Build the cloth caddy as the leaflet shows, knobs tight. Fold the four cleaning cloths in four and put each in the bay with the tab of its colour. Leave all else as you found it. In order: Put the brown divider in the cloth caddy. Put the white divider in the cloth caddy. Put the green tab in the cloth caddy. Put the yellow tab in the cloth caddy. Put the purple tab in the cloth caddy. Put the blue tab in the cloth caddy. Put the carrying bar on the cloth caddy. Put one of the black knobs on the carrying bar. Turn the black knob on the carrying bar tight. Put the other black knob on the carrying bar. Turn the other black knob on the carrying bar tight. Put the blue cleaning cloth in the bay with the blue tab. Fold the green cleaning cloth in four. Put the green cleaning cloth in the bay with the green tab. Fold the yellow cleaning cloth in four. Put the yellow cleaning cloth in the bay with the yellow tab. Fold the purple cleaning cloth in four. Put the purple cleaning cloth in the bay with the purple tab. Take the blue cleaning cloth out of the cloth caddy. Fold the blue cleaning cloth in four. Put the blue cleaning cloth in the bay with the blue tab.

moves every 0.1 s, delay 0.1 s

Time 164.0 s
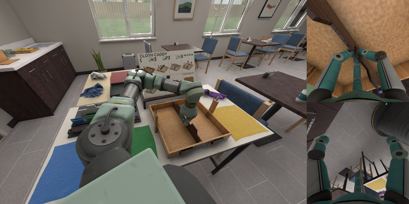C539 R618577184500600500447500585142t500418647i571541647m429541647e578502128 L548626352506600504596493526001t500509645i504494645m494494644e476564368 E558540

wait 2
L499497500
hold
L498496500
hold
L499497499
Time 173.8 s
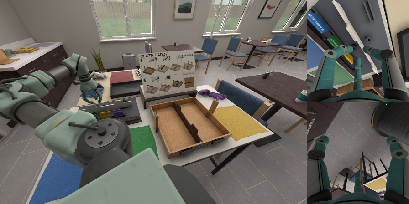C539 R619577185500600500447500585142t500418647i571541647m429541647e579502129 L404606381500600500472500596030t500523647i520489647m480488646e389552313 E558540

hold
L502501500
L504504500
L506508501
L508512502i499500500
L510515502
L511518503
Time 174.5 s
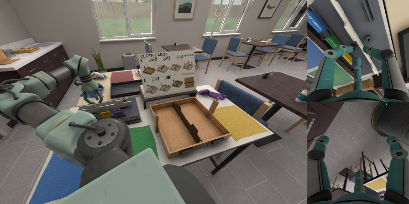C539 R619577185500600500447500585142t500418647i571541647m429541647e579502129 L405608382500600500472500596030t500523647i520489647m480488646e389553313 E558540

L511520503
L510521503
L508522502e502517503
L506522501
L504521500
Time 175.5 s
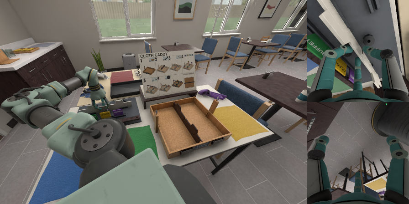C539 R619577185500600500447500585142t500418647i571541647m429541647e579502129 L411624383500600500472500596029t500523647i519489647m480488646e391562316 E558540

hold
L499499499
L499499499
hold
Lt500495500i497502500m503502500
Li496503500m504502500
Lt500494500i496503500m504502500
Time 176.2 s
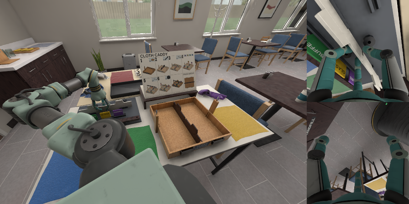C539 R619577185500600500447500585142t500418647i571541647m429541647e579502129 L411625383500600500472500596028t500522647i519489647m481489646e391563316 E558540

Lt500494500i496503500m504502500
Lt500495500i495503500m504502500
Lt500494500m504503500
Lt500494500i495503500m504503500
Lt500499500i499500500m504503500
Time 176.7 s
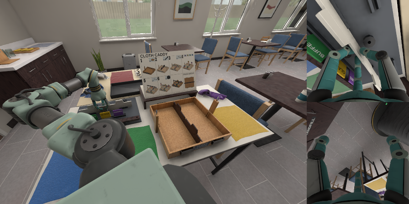C539 R619577185500600500447500585142t500418647i571541647m429541647e579502129 L411625383500600500472500596013t500513647i513493647m487492647e391563316 E558540

Lm505503500
Lm505504499
Lm506504499
Lt500499499m506504499
Lt500497499i498502499m502502499
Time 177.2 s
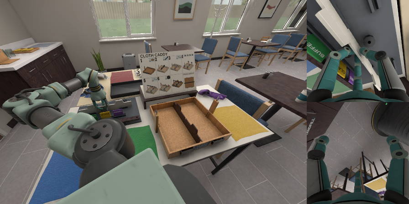C539 R619577185500600500447500585142t500418647i571541647m429541647e579502129 L411625383500600500472500596009t500513648i511493647m492494648e391563316 E558540

Lt500490495i490507494m510507493
Lt500483491i481511488m518512486
Lt500479488i478513484m522515482
hold
hold
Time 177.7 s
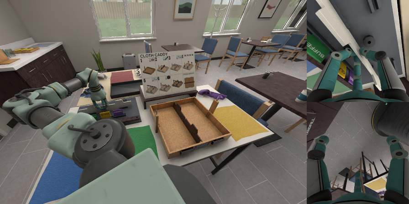C541 R621572183500600500447500585142t500418647i571541647m429541647e582498127 L413620381500600500471500596002t500511647i506495645m495495646e393558314 E558540

hold
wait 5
L500498498
hold
hold
hold
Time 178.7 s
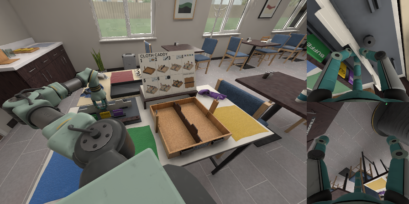C541 R621572183500600500447500585142t500418647i571541647m429541647e582498127 L413620381500600500471500596001t500511647i506495645m495495646e393558314 E558540

L500496499
L500495499
L500492499
L500490498
L500488498
L500485498
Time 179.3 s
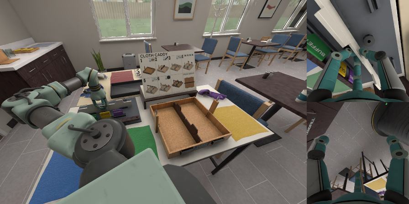C541 R621572183500600500447500585142t500418647i571541647m429541647e582498127 L413619381500600500471500596001t500511647i506495645m495495646e393557314 E558540

L500482498
L500478497
L500475497e499489499
L500473497e499489499
L501471497
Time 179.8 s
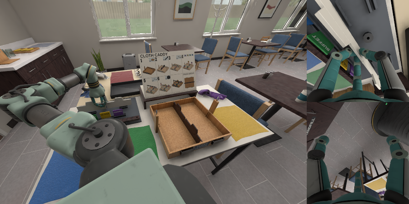C541 R621572183500600500447500584142t500418647i571541647m429541647e582498127 L413612381500600500471500596001t500511647i506495645m495495646e393553313 E558540

L501471496
L503471495
L504473494
L507476491
L510481488
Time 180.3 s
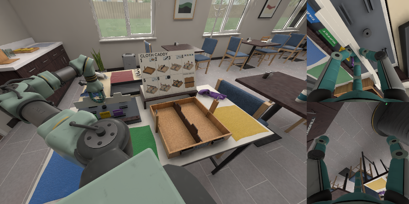C541 R621572183500600500447500585142t500418647i571541647m429541647e582497127 L414602380500600500471500596001t500511647i506495645m495495646e392548313 E558540

L513485484
L516488481e497499493
L517490480e496502491
L519491479
L519492479
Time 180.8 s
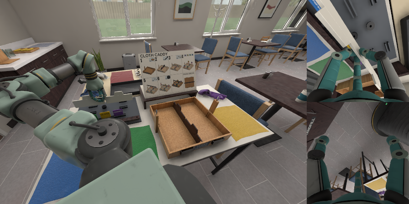C539 R619577185500600500447500585142t500418647i571541647m429541647e579502129 L418601376500600500472500596001t500511647i506495645m495495646e389551312 E558540

L518493479
L517493480
L516493482
L514494485
L511495488
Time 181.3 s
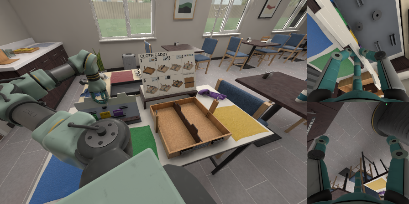C539 R619577185500600500447500585142t500418647i571541647m429541647e579502129 L424599369500600500472500596001t500511647i506495645m495495646e388551310 E558540

hold
L503497495
hold
hold
hold
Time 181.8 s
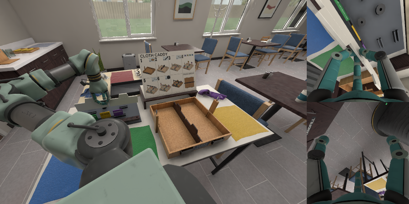C539 R619577185500600500447500585142t500418647i571541647m429541647e579502129 L427598367500600500472500596001t500511647i506495645m495495646e388551309 E558540

L504499497
L509499495
L516499493
L521498491e504507510
L527498489
L531498488
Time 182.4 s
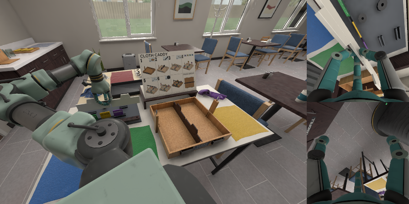C539 R619577185500600500447500585142t500418647i571541647m429541647e579502129 L431598365500600500472500596001t500511647i506495645m495495646e389552311 E558540

L533499487
L534499486
L535499486
L535498488
L535498492
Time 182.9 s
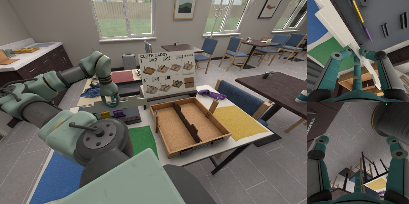C539 R619577185500600500447500585142t500418647i571541647m429541647e579502129 L444599360500600500472500596001t500511647i506495645m495495646e391555318 E558540

L536498496
L536499500e520506532
L537499503e523506535
L536499505
L536498506
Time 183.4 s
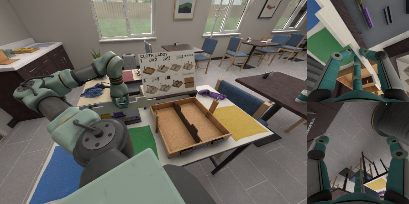C539 R619577185500600500447500585142t500418647i571541647m429541647e579503129 L458599360500600500472500596001t500511647i506495645m495495646e398556330 E558540

L536498507
L537498507
L537499507
L537499507
L537499507
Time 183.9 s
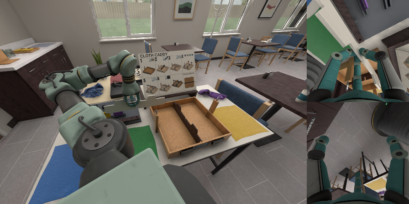C539 R619577185500600500447500585142t500418647i571541647m429541647e579502129 L472598363500600500472500596001t500511647i506495645m495495646e408555342 E558540

L537498507
L537498507
L537498507
L536499507
L536499507
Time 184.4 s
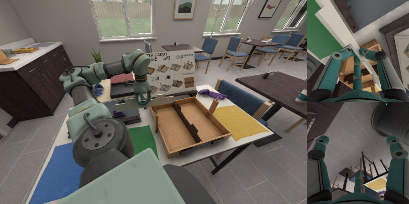C539 R618577184500600500447500585142t500418647i571541647m429541647e579502128 L484598365500600500472500596001t500511647i506495645m495495646e418555350 E558540

L536499507
L537498507
L537498507
L537499508
L536499508
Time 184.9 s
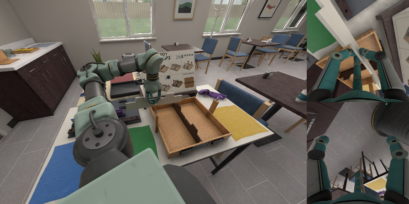C541 R621572183500600500447500585142t500418647i571541647m429541647e581498127 L502594367500600500471500596001t500511647i506495645m495495646e435549357 E558540

L536499509
L536499508
L536499508e538496512
L536499508
L536499509
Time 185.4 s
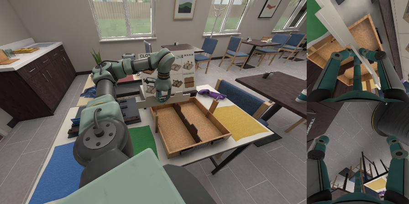C541 R621572183500600500447500585142t500418647i571541647m429541647e581497127 L515594370500600500471500596001t500511647i506495645m495495646e448548363 E558540

L536499508
L536500508
L535500506
L532500504
L527500499
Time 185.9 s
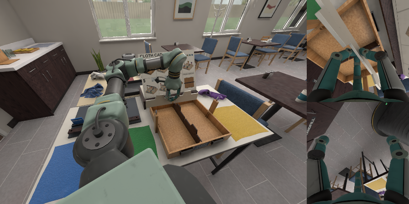C541 R621573183500600500447500585142t500418647i571541647m429541647e581498127 L528595374500600500471500596001t500511647i506495645m495495646e459548365 E558540

L523501494
L518501489
L515502485
L512502482
L511502481
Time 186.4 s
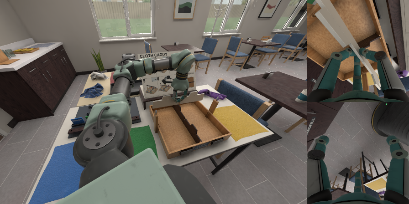C541 R621573183500600500447500585142t500418647i571541647m429541647e581498126 L537596372500600500471500596001t500511647i506495645m495495646e467549366 E558540

L510502480
L508502479
L507503479
L506503478
L505503478500499500500
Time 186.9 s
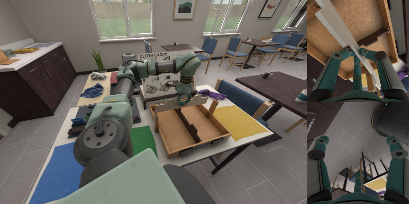C539 R618577184500600500447500585142t500418647i571541647m429541647e578502128 L539602366500600500472500596001t500511647i506495645m495495646e470555369 E558540

L505503479
L505503480
L504504481
L504507484
L502510487
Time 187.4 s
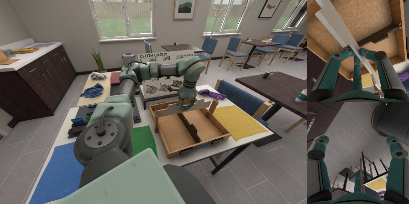C539 R618577184500600500447500585142t500418647i571541647m429541647e578502128 L541604359500600500471500596001t500511647i506495645m495495646e472556369 E558540

L501512491
L500512494
L500511496
L500509497
hold
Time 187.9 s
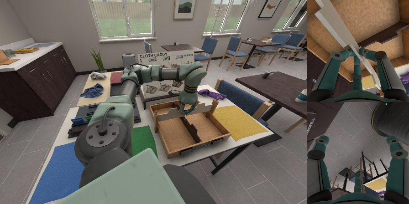C539 R618577184500600500447500585142t500418647i571541647m429541647e578502128 L542608355500600500471500596001t500511647i506495645m495495646e474559369 E558540

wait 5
L499499500
hold
L498499500
hold
hold
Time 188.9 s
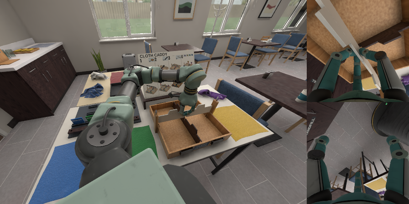C539 R618577184500600500447500585142t500418647i571541647m429541647e578502128 L542610355500600500471500596001t500511647i506495645m495495646e474560369 E558540

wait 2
L500499500501500500500
L500500499
L500502499502500499500
L500503498503499498500
L500503498504499498500
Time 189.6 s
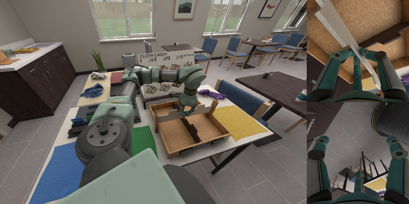C539 R618577184500600500447500585142t500418647i571541647m429541647e578502128 L542611355501600502471499596001t500511647i506495645m495495646e474560369 E558540

hold
hold
L500500499
hold
hold
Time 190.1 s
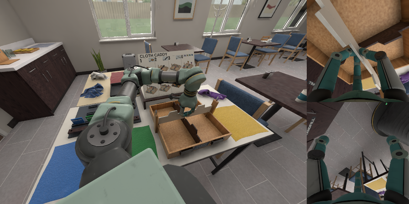C539 R618577184500600500447500585142t500418647i571541647m429541647e578502128 L543611355502600504470496595001t500511647i506495645m495495646e474560369 E558540

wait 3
L499499500
L499501500
L499502500
L499503500
L499504499
L498504499
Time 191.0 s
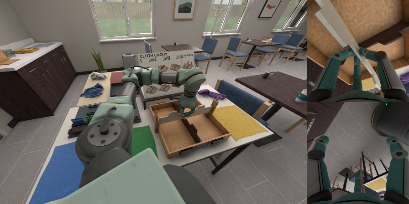C539 R618577184500600500447500585142t500418647i571541647m429541647e578502128 L543612355502600504470496595001t500511647i506495645m495495646e474561369 E558540

L498504499
L498504499
L499504499
hold
L499502500
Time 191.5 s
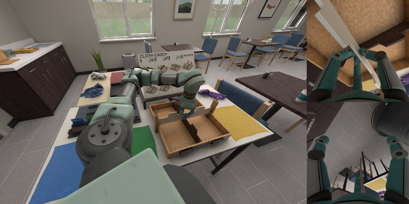C539 R618577184500600500447500585142t500418647i571541647m429541647e578502128 L542614355502600504470496595001t500511647i506495645m495495646e473562369 E558540

hold
hold
L499499499
hold
hold
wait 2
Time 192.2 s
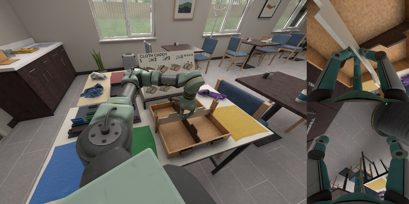C539 R618577184500600500447500585142t500418647i571541647m429541647e578502128 L543615355502600504470496595001t500511647i506495644m495495646e473562369 E558540

L499498500
hold
L498498501500501500500
hold
hold
L499499500
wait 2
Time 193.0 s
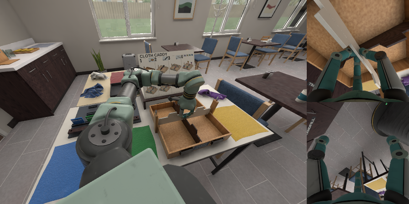C539 R618577184500600500447500585142t500418647i571541647m429541647e578502128 L542615355501600504471496596001t500511647i506495645m495495646e473562369 E558540

L499499499
L499500499501500499500
hold
L499501499
L499502499500500498500
L498503499
L498503499500500498500
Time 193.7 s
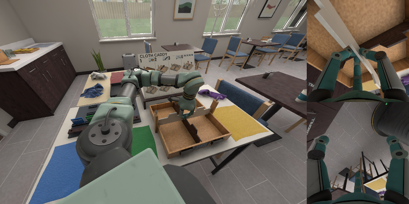C539 R618577184500600500447500585142t500418647i571541647m429541647e578502128 L542616355502600505471496596001t500511647i506495645m495495646e473563369 E558540

hold
L499501500501500498500
hold
L499500500
hold
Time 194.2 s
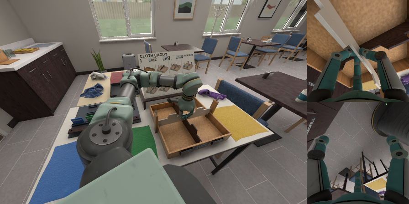C539 R618577184500600500447500585142t500418647i571541647m429541647e578502128 L542617355504600505471496596001t500511647i506495645m495495646e471563368 E558540

hold
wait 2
L499500499
L499501499
L500502499
L500502499
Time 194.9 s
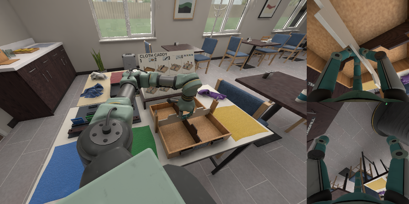C539 R618577184500600500447500585142t500418647i571541647m429541647e578502128 L542618355505600505471496595001t500511647i506495645m495495646e471564368 E558540

L500503499
L500503499500500501500
L499504500
L499503500
L499503500e503499500
